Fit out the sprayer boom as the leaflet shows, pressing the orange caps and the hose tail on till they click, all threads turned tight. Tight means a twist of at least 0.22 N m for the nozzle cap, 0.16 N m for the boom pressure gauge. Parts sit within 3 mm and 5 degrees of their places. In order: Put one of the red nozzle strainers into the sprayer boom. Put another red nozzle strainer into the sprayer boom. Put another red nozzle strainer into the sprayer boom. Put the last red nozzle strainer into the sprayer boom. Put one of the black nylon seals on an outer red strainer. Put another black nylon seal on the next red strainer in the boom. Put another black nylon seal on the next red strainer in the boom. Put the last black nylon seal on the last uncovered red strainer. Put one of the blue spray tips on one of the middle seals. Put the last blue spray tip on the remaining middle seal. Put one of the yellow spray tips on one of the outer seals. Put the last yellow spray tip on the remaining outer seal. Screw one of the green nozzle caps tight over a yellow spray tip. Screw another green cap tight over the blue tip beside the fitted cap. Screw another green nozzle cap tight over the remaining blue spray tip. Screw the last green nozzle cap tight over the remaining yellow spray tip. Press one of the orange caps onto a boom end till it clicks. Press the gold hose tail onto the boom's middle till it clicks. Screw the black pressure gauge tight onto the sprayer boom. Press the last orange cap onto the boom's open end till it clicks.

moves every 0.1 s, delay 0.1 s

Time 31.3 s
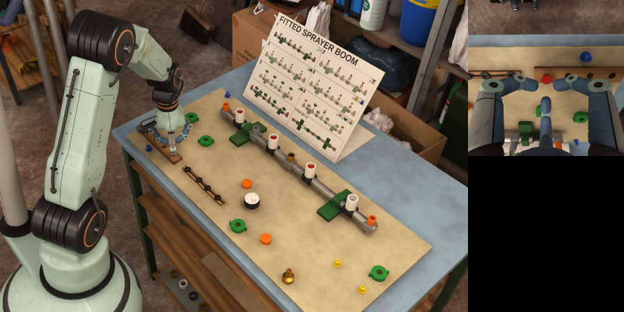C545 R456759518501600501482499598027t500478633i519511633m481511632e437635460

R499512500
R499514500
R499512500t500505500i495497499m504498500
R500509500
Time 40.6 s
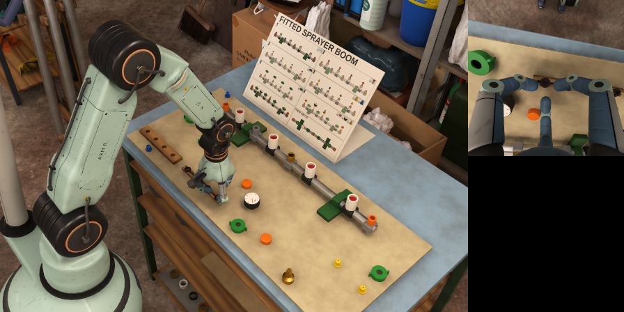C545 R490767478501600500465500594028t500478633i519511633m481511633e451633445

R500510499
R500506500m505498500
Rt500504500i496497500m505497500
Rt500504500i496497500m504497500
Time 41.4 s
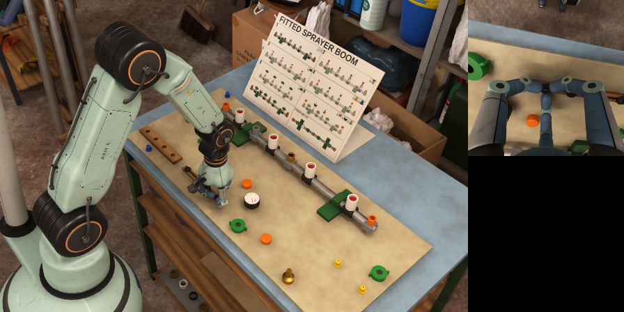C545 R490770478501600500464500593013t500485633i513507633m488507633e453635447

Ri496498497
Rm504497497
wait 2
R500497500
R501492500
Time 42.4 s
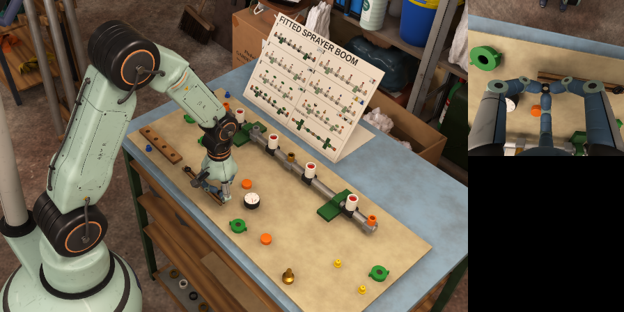C545 R493763477502600500464500593013t500485632i512508632m488507632e450632444

R554479492
R557484491
R558487491
R558489491
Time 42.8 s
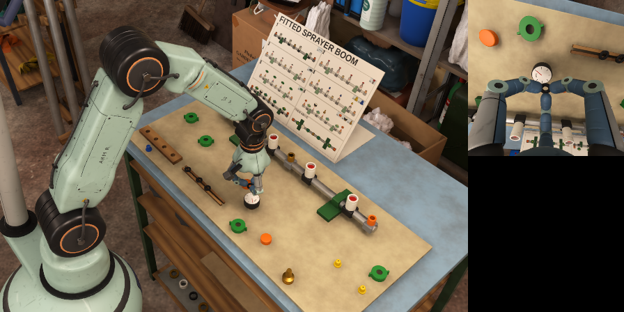C545 R515754474501600500464500593013t500485632i513508632m488507632e457635442

R558491491
R559493491i497496497
R559494491
R559495491
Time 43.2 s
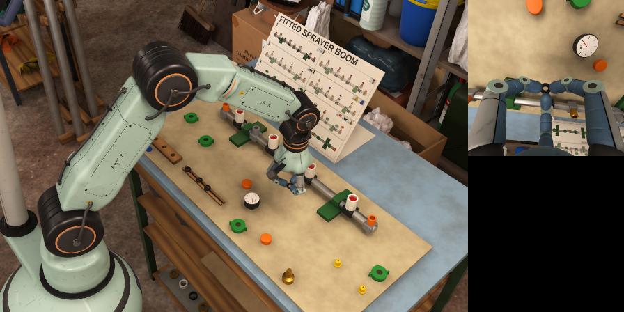C545 R541749470501600500464500593013t500485632i513507632m488507632e471643442

R558496491
R556497491
R548498493
R538499495
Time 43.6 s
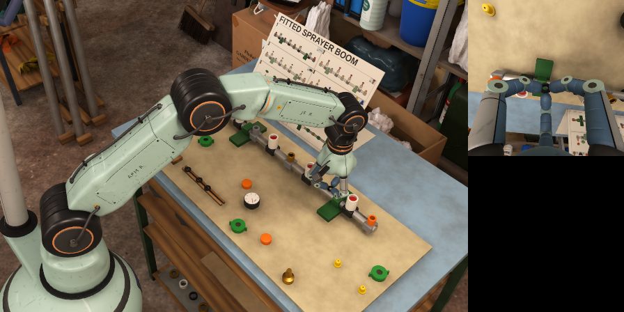C545 R566747466501600500464501593013t500484632i513506632m488507632e486659442

R524499497
R513500498
hold
R502500500
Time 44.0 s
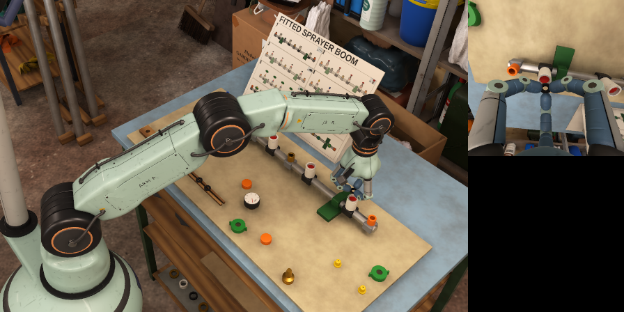C545 R578747464501600500464501593013t500484632i513506632m488507632e494671441

hold
hold
R500505501m503497498
R500510501
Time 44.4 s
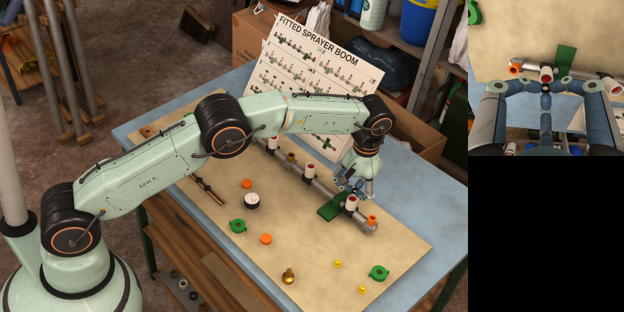C545 R578747464501600500464501593013t500484632i513506632m488507632e495672441

R500512501
R500512501
R500509501
R500506501
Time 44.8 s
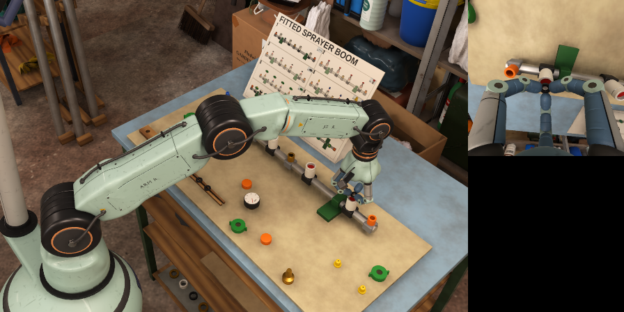C545 R578752465502600500464501593013t500484632i513506632m488506632e495673441

hold
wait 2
Rt500502499i498499499m501499499
Rt500501500i499500500m501500500
Rt500498500i502501500m498501500
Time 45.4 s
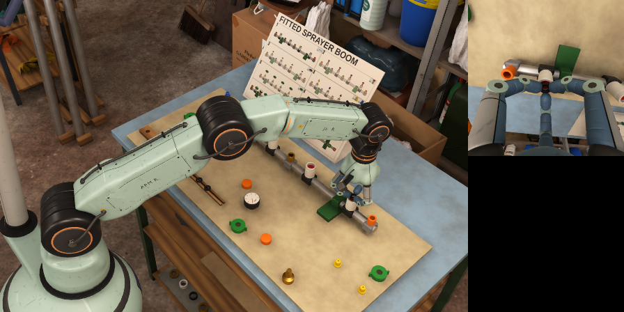C545 R578753465502600500464501593013t500484632i513506632m488506632e495673442

Rt500495500i504502500m496502500
Ri505503500m494503500
Rm495503500
Ri502502500
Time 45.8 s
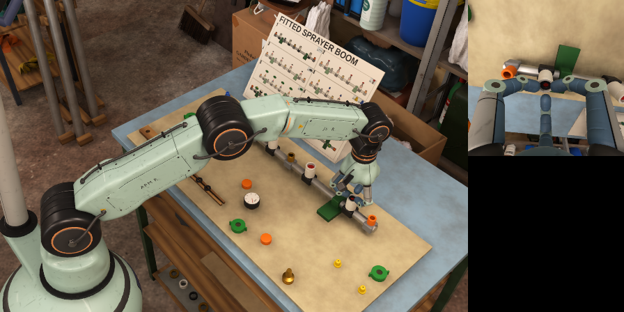C545 R578753465502600500464501593021t500480633i516508632m485508632e495673442

Rt500499500
hold
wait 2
R500493500
R498487500
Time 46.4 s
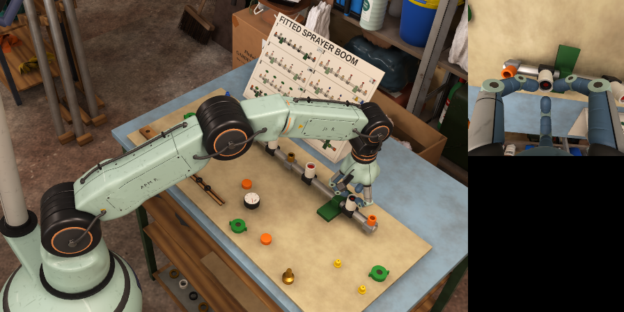C545 R578753465502600500464501593026t500479633i518510632m482510632e495673442

R485487503
R468491507t500499500i501501500m499501500
R452496511
R442502513500499501500
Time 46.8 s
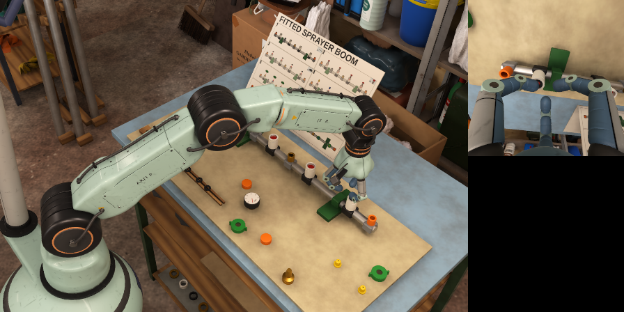C545 R572748466502600500464501593026t500479633i518510632m482510632e490664442

R439505514500498501500
R439507513500497501500
R439508513500496501500
R440509514500497501500
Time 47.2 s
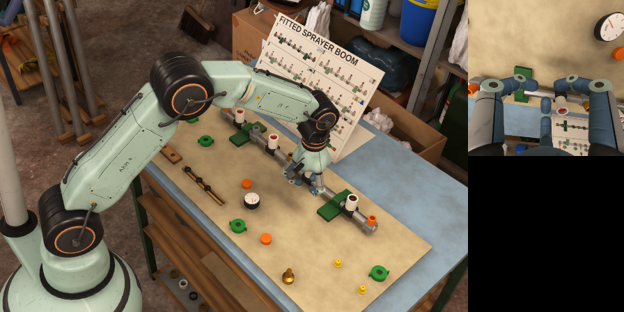C545 R546750472502600500462501592028t500478632i519511632m481511632e474647443

R440510514500497501500
R440511513500497501500
R439512513500497501500
R441512514500497501500
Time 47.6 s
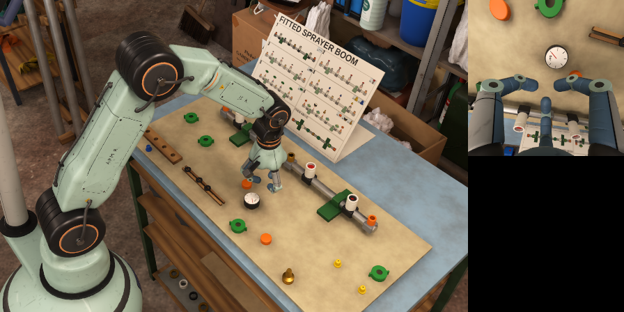C545 R519755478502600500457501590028t500478632i519511632m481511632e460637444

R442513514500496501500
R445514512500496501500
R454512510500497501500
R466510508500497501500
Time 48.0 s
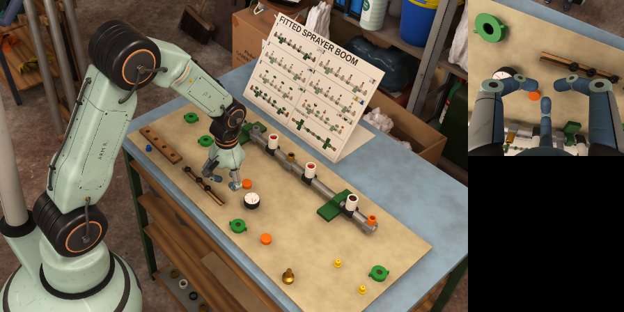C545 R494761484502600500452501588028t500478632i519511632m481511632e450633446

R479507505500497501500
R488504503
R495501502
hold
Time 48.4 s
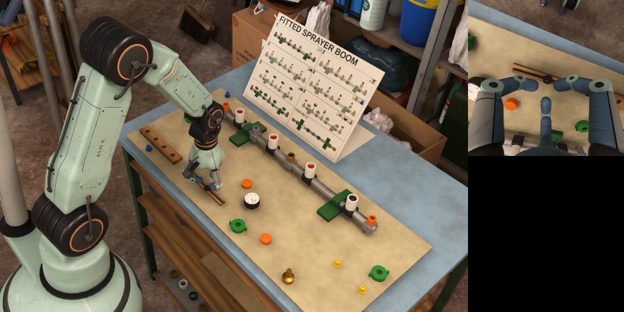C545 R483764486501600500449500586028t500478633i519511632m481511632e447632447

hold
hold
R500506500
R499512499
R499514499
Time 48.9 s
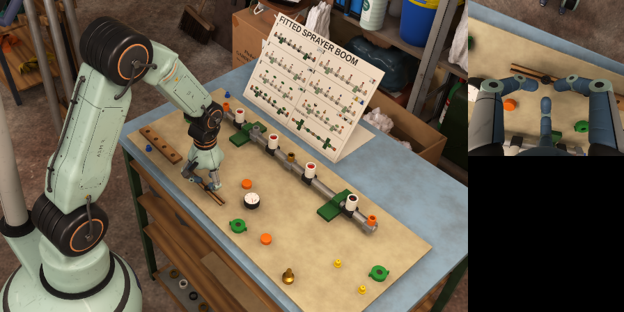C545 R483764487501600500449500586028t500478632i519511632m481511632e447633448

R500513500t500505500i496498500m504498500
R500509500
R500505500t500505500i496498500m504498500
R500503500t500504500i496498500m504497500
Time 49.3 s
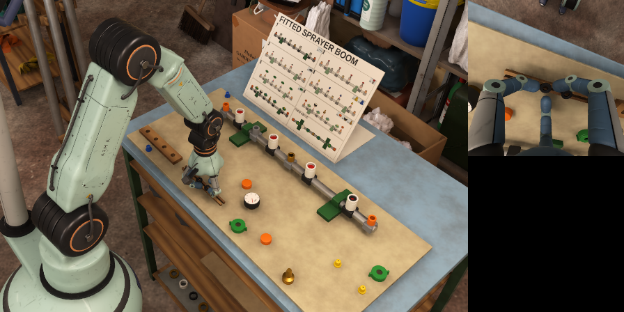C545 R482770486501600500449500586022t500482633i517510632m483510633e450635451

R500501500t500503500i496498500m504497500
Rt500503500i496498500m504498500
Rt500499500i498499500m500500499
Rt500501499i498498498m503499498
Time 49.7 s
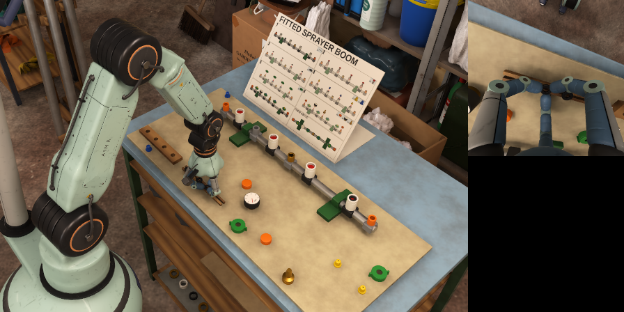C545 R482771486501600500449500586015t500485633i513508633m486508633e450635451

Rt500502498i497498497m505498497
Rt500502499i498499498m504498498
hold
Rt500502499i497499499
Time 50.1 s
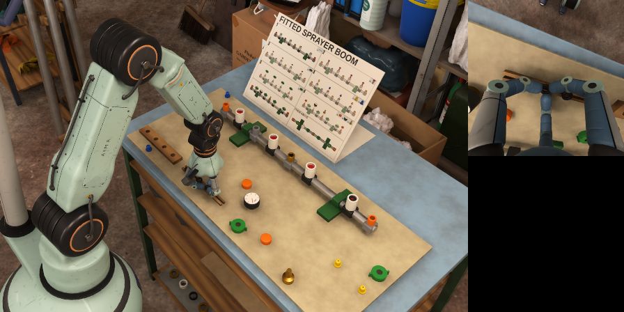C545 R482770486501600500449500586014t500485632i513507632m487508632e450635451

Ri497498498m503497498
R500500500
R500497500
R502492500
R511486501i498499499m502499499
R523481502
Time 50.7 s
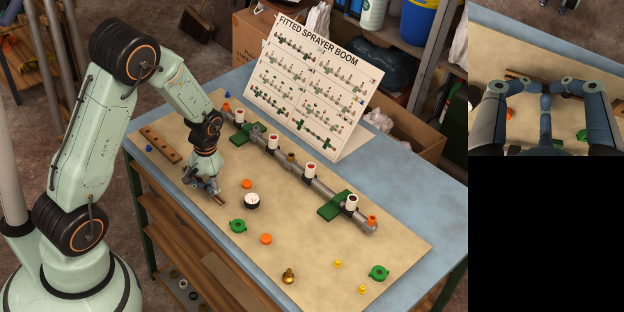C545 R483769486501600500449500586013t500485632i513507632m487507632e450634450

R536478504
R545478504
R550480504
R552481505i497498498m503498498
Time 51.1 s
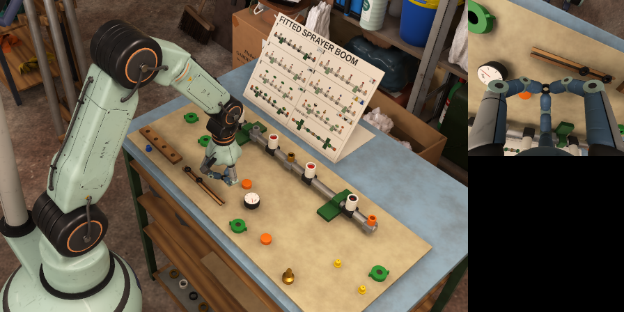C545 R497760488501600500449500586013t500485632i513507632m487507632e452634448

R552483505t500502498
R551485505
R552486505
R553487504
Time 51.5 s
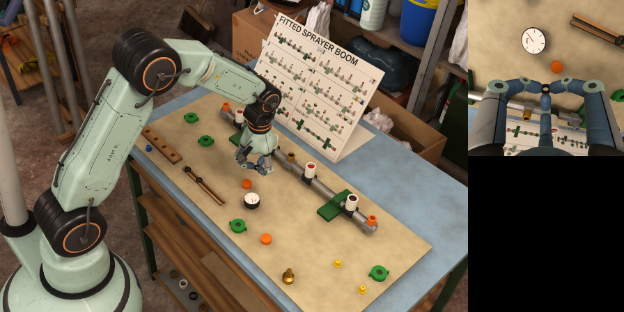C545 R519752490500600500449500586013t500485632i513507632m487507632e461640449

R553490504
R552492505
R545495505
R536498504
